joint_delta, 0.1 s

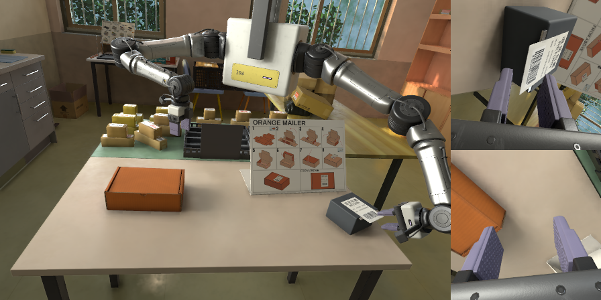R joints 80 49 -102 132 72 -80 -4, 360 -178 1003, 0 0 -100, -100 0 0, 60. L joints 59 65 -103 45 137 -99 -67, 343 594 898, -43 -66 -62, -34 -51 79, 32. Torso joints 436. Base. Camera 1190 393 1436, -81 -36 -45, -45 89 9

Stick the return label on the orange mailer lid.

R500499500500500500501500 L498505501517499510507500 B500500500
